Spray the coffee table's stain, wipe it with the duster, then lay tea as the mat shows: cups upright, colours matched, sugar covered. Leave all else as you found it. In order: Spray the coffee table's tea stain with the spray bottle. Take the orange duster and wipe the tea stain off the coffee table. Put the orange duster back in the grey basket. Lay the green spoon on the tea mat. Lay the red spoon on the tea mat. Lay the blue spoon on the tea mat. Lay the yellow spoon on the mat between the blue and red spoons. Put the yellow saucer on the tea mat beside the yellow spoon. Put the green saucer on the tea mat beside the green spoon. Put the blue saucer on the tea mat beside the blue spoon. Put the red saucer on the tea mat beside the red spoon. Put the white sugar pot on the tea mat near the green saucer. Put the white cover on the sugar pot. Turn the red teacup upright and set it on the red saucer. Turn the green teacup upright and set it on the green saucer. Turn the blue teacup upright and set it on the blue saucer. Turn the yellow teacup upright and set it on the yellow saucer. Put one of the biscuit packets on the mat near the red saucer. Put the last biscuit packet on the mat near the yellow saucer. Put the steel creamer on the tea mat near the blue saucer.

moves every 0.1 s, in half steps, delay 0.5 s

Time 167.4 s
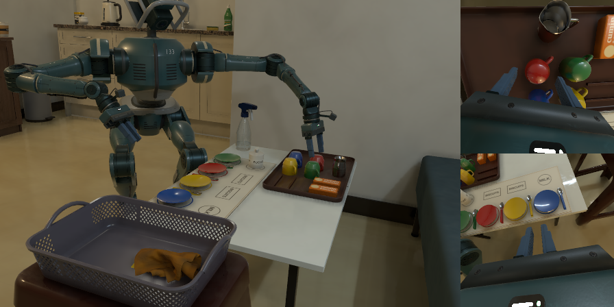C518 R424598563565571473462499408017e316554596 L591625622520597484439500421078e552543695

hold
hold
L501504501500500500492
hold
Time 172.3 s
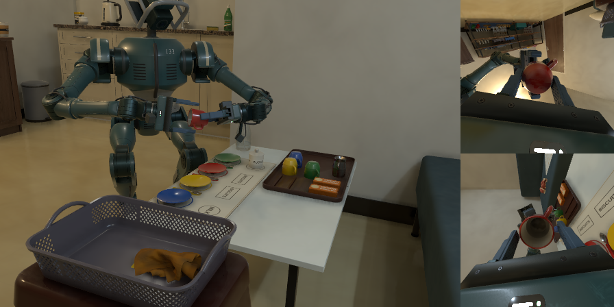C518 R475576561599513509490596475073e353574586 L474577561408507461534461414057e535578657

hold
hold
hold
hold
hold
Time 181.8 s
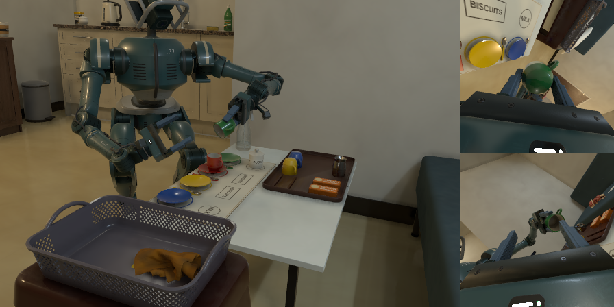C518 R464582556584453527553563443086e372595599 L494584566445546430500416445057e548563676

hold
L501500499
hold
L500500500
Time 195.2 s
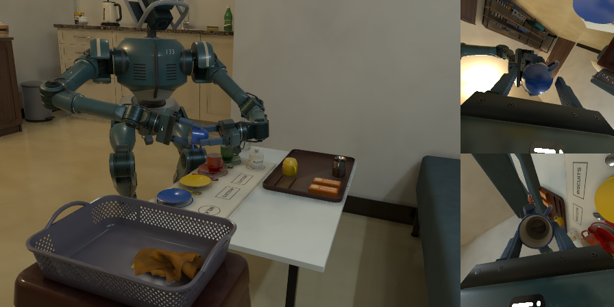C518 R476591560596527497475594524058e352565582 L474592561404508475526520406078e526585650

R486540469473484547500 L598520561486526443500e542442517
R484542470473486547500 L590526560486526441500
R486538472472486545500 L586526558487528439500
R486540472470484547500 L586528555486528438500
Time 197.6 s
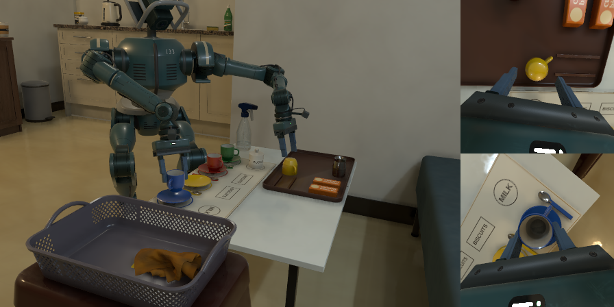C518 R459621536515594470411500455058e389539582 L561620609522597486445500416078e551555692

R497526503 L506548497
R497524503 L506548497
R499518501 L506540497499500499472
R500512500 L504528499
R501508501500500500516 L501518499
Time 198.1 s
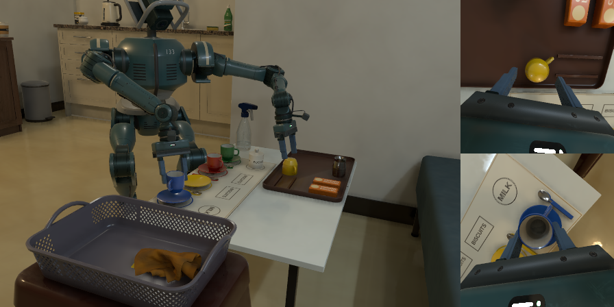C518 R459623537515594470411500454058e389540581 L562623609521597486446500416078e551555691

hold
R500500500
hold
L500504500501500501492
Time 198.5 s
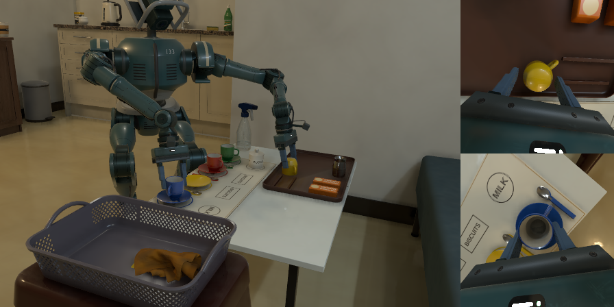C518 R458628537515594470411500454058e389542581 L563632609522597486446500416069e550559689

hold
hold
hold
hold
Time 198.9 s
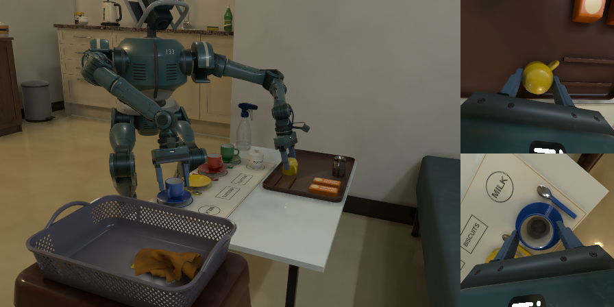C518 R458628537515594470411500454074e390543582 L563633608522596486446500416057e550559689

hold
R499488501 L500490500
R499474504 L497474497501500501500
R499452507501502496500 L482452482503494511500
R499440513507504490500 L460440463506488525500
R500440517517510477500 L439440445508482540500e494504435
R504452521525514466512 L427450435511480548500
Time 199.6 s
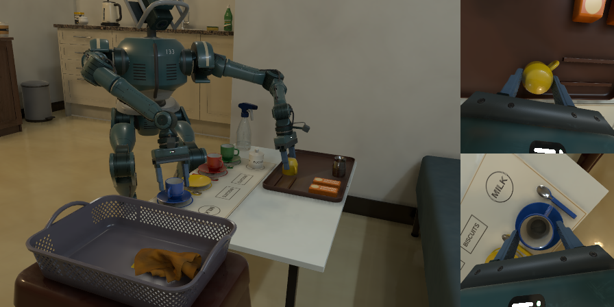C518 R458628537515594470411500454074e389543582 L563633608522597486446500416057e550559689

R507460524530518459500 L421458432511478551500
R508464525528518458500e432504491 L422464436513478550500
R508468525528518458500 L422468442513478550500
R510468524528518458500 L422470445510478550500
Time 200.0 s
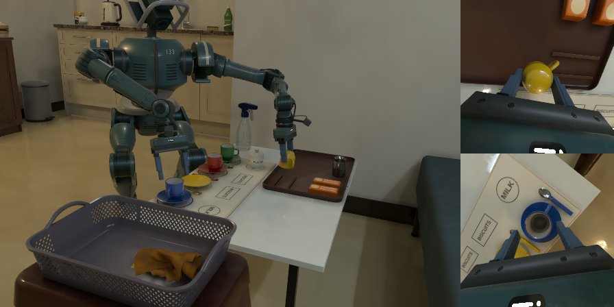C518 R458619539518594471411504455074e385537581 L559625605514598489450497413057e550559685

R507470524530518459500 L422470448510478550500
R507468524530518459500 L422470450511478551500
R507468524528518458500 L419470453511476551500
R508468525528516458500 L419470456511476551500
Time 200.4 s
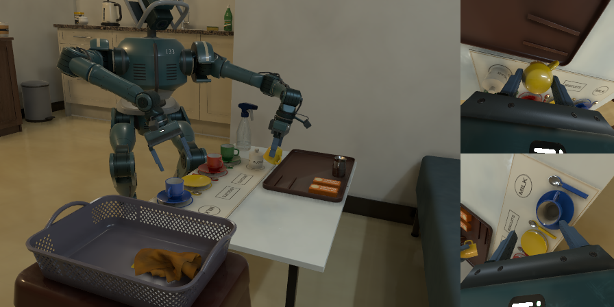C518 R459610544542590486412536470086e371536578 L543615591479598497467490406057e546562668

R507466527528516458500 L418470457511478551500
R506464525530518459500 L418470460513478550500e473524476
R504462527530518459500 L412470463513478550500e477530489
R504464527526516460500 L411470465511478551500e479538499
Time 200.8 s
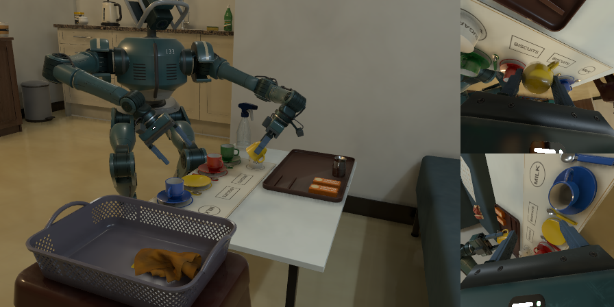C518 R461602549569572497427569495086e358542578 L524608579441581499489491401057e540565654

R503472523520512469500 L404470466511478551500
R503478517514508480500 L402468470511478548500
R501488510507504490500 L404470474510480544500
L417476479507484535500
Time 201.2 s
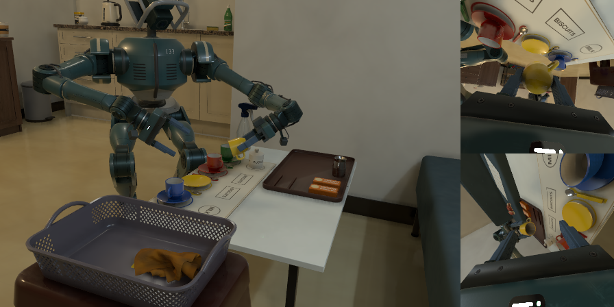C518 R463596554586552499449585516086e347552580 L509603571419558494506498400057e533570647

L439484484506490523500
L463490491503494514500
L483494497501496507500
hold
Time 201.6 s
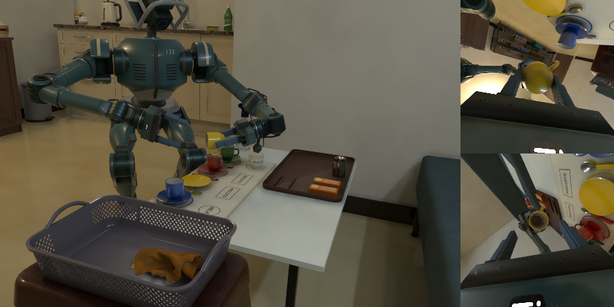C518 R463589559595531497472590534086e341560584 L486595563405523482522514403057e528579647

hold
hold
hold
R510500501
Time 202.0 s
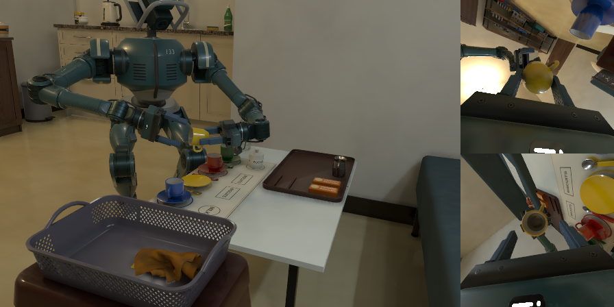C518 R463589559595530497473590534086e341561584 L475592560404509475526521406057e524586649

R523500500
R537502500500498500500
R545506503
R544508504
R535508504500500500464
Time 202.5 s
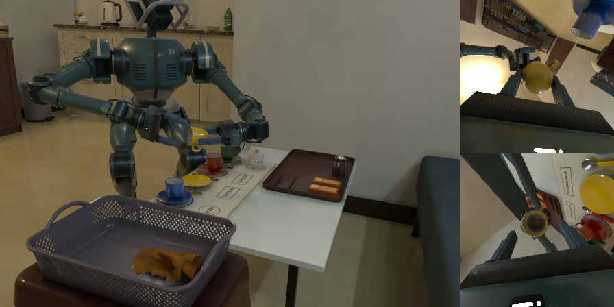C518 R463589559595530497473590534086e341561584 L474592561404508475526521406057e524587650

R524506504
R514504503
R507502501
hold
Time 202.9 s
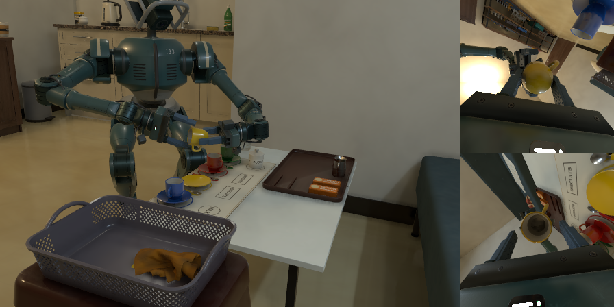C518 R472590560595530498472590534086e347561582 L474592560404509475526521406057e524587650

hold
hold
hold
L499500499500500500521
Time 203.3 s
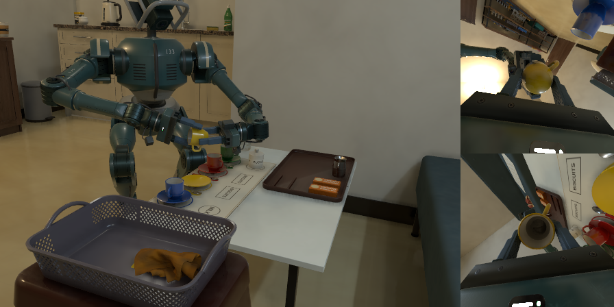C518 R476591560595530498472590534062e353562581 L474592560404509475526521406057e524587650

hold
L500500500
hold
hold
hold
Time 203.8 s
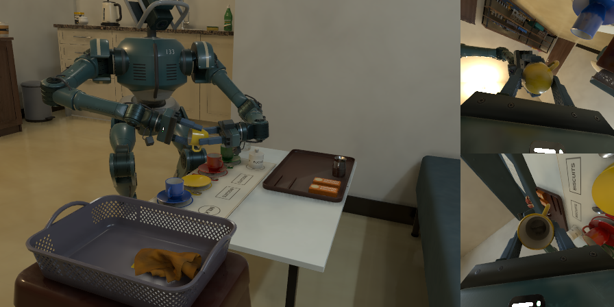C518 R476591560595530498472590534059e353562581 L474592561404509475526521406057e524587650

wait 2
R486496494 L513500504e508492503
R473496493499498501500 L528500509499502499500
R475510503493484513500 L552498518494506492500
R484530518487470524500 L569498527489514480500
R494538525483464534500 L575494535480522463500
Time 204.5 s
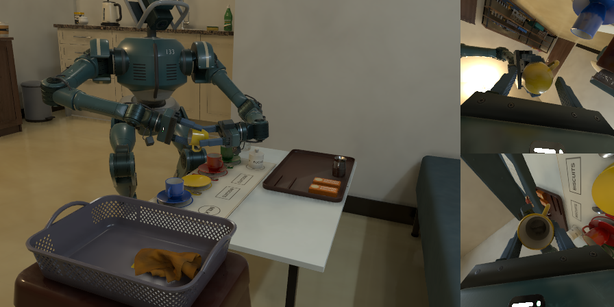C518 R476591560595530498472590534058e353562581 L474592560404509475526521406078e524587649

R501540527480464540500 L565490543475530452500
R504538524477466542500 L559490545472534446500
R503540520474470542500 L555492541472536443500e533440499
R501538516473476544500 L552492538472536443500
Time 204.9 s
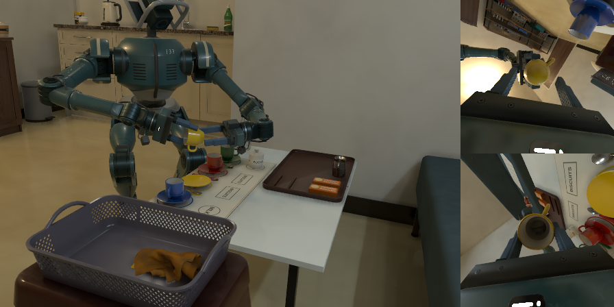C518 R473591560595532499470590533058e350561581 L478592562403509476526520405078e526585650

R500538514469480545500 L552492538469536443500
R500536511466484545500 L551492537470536445500
R501536510463488545500 L551490537472536443500
R501534507462494544500 L551490534472536443500
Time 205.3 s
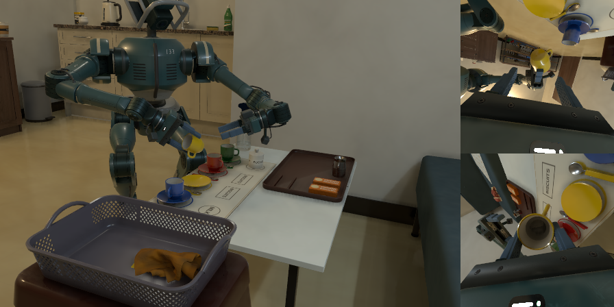C518 R472600565579559518439579507058e359554579 L495591571408538491508497400078e533575650

R500536506459498541500 L551490534470536445500
R500538506459504538500 L554488534470536445500
R501536504458506534500 L554486534470536445500
R501528501465506524500e568496531 L554484534470534445500
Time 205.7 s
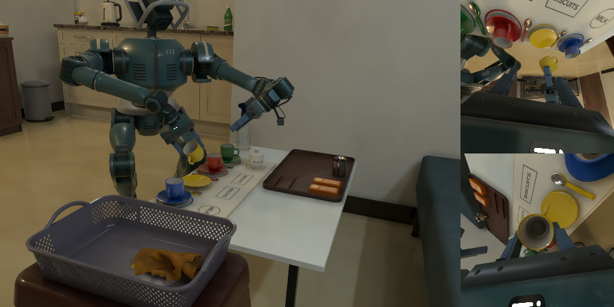C518 R472608568556582514420558484058e374542578 L505589578427568500481479404078e539564652

R500520500476504516500e537512517 L555480535472534446500
R500512500 L558476538473534448500
R501504501496502501500 L555476535476530453500
R500500500 L542482528483522466500
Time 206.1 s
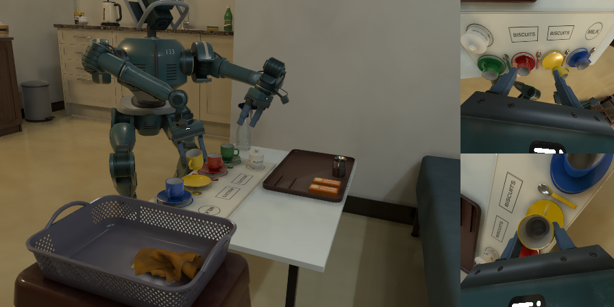C518 R472617570523596486407518469058e393531584 L517586586465594496443476422078e544558659

R500500500500500500500 L527488521489512480500
L513494510494506492500
L503498503
L500500500
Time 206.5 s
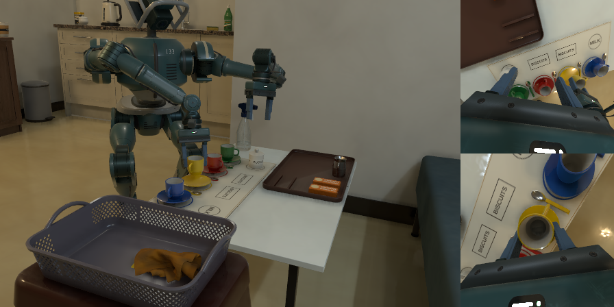C518 R473621570510594468405500470058e403532588 L528583592497598482420487441078e549553673

hold
hold
hold
R500506500
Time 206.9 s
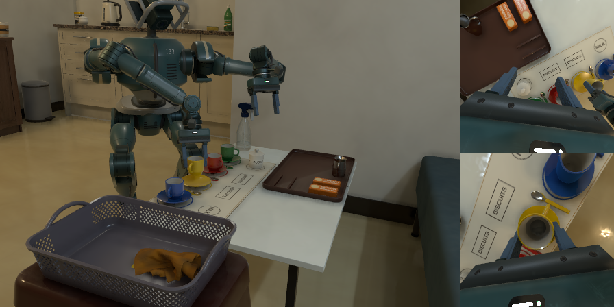C518 R473621570510594467404500471058e403532588 L536579598515594470411500454078e551551683

R500514503e499520496
R501522504e496536493
R500526503e499532496
R500526503
R501520501500498500500
R501514501
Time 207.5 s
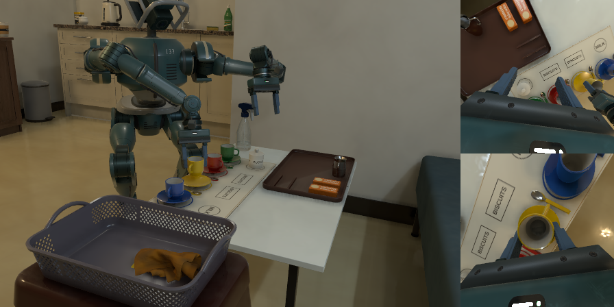C518 R473622570510594467404500471058e403532588 L536579598515594469411500454078e551551683

R500508500500500500516
R500504500
hold
hold
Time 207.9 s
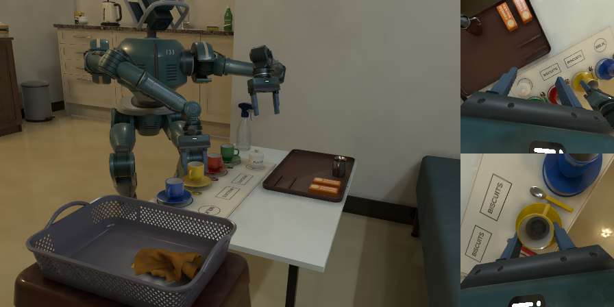C518 R473627570510594467404500471058e403538588 L536579598515594469411500454078e551551682

hold
hold
R499490501 L508506508500498500478
R499478504 L521512518500494500500
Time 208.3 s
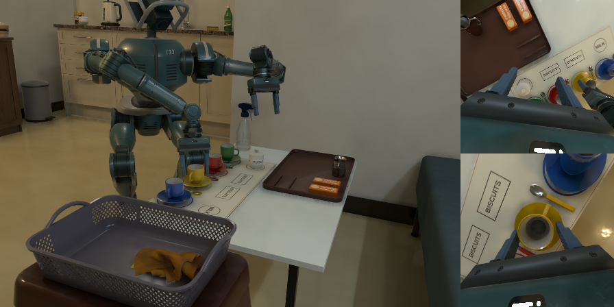C518 R473629570510594467405500470073e403539588 L536579598515594469411500454078e551551682

R497460506 L541522538500488500500
R497448508 L556530554500482500500
R497440506 L572540569500474500500
R500444503501500501500 L582544576500468500500
R500456500 L588548582500462500500
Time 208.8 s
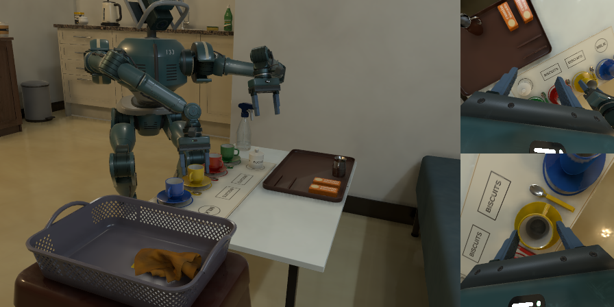C518 R473629570510594467405500470074e403539588 L536580599516594470411500454077e551551683

R501472499 L589548584501460499500
R499488499 L588548582501460499500
L586546584500458500500
R500500500 L588546585500456500500
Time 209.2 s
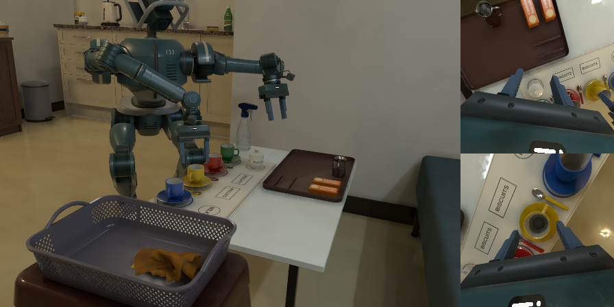C518 R472618572510594467405500470074e401532587 L548586609519594472418500443056e551547698

L586546584500458500500
L586548584500458500500e490488521
L585548582500460497500
L585546582500464497500
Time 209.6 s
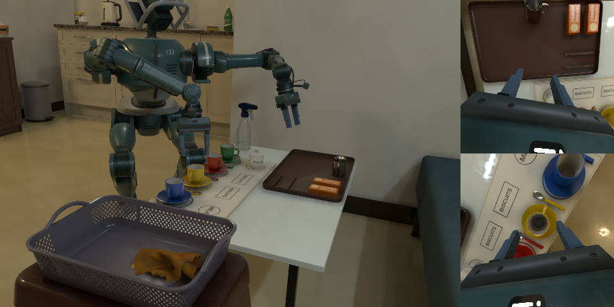C518 R472612572510594468405500470074e399529587 L569598629527594480440500420056e548538713

L583546581500466500500
L575540572500472500500
L562534559501478499500
L542524542501486499500
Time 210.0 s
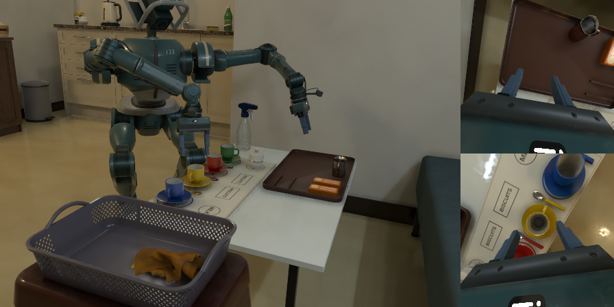C518 R472612572510594468405500470074e399529587 L585606645531594488465500406056e545533720

L527516527500492500500
L511506511
hold
L500500500
